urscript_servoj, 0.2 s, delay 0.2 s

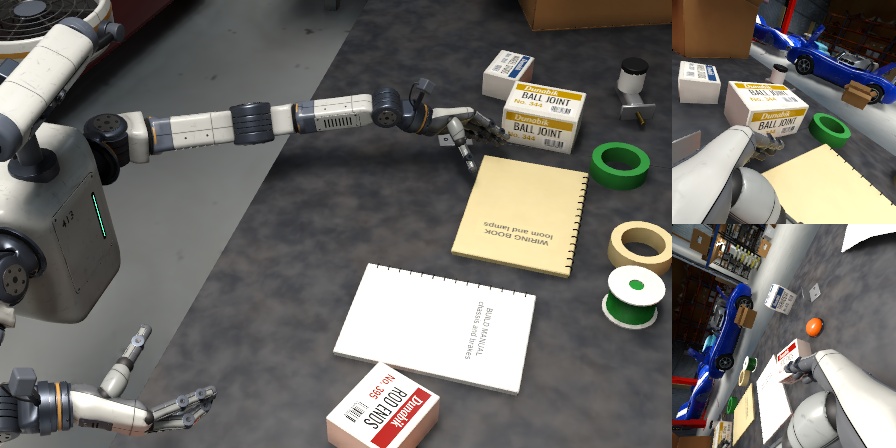R joints 14 61 35 107 -78 73 -91, 435 -302 213, 36 93 2, 85 -32 -42, 96, tips 15 -12 123, 21 106 124, 4 106 125, -13 107 122, -28 104 102. L joints 81 37 -51 25 49 -32 74, 727 459 57, 78 -30 -56, -38 -92 -4, 96, tips 15 12 123, 21 -105 124, 4 -106 126, -13 -107 122, -28 -104 102. Torso joints 451. Camera 859 -894 1066, -24 71 -67, 96 29 -3
servoj([0.2497, 1.0577, 0.6103, 1.8657, -1.3613, 1.2774, -1.5841]) # right
rq_move(0) # right
set_thumb([0.015, -0.012, 0.123]) # right
set_index([0.021, 0.106, 0.124]) # right
set_middle([0.004, 0.106, 0.125]) # right
set_ring([-0.013, 0.107, 0.122]) # right
set_little([-0.028, 0.104, 0.102]) # right
servoj([1.4181, 0.6409, -0.8945, 0.4315, 0.8595, -0.5595, 1.2962]) # left
rq_move(0) # left
set_thumb([0.015, 0.012, 0.123]) # left
set_index([0.021, -0.105, 0.124]) # left
set_middle([0.004, -0.106, 0.126]) # left
set_ring([-0.013, -0.107, 0.122]) # left
set_little([-0.028, -0.104, 0.102]) # left
set_torso([0.451])

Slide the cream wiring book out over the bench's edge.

servoj([1.4121, 0.6265, -0.8906, 0.4010, 0.8629, -0.5373, 1.2819]) # left
set_thumb([0.015, 0.013, 0.123]) # left
set_index([0.021, -0.106, 0.124]) # left
set_ring([-0.013, -0.106, 0.122]) # left
set_little([-0.028, -0.104, 0.103]) # left
